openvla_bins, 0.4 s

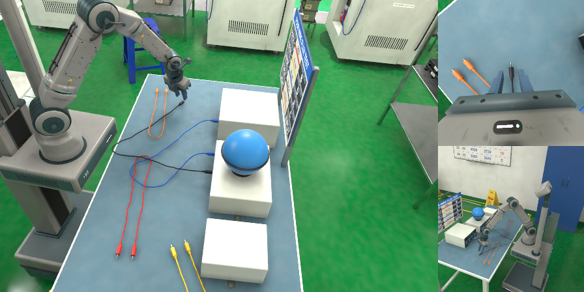R -172 -231 1422, 8 49 87, 85 43 -32, 32. Base. Camera 904, 7 -70 -71

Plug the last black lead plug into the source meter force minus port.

126 136 136 127 129 128 75 128 128 128
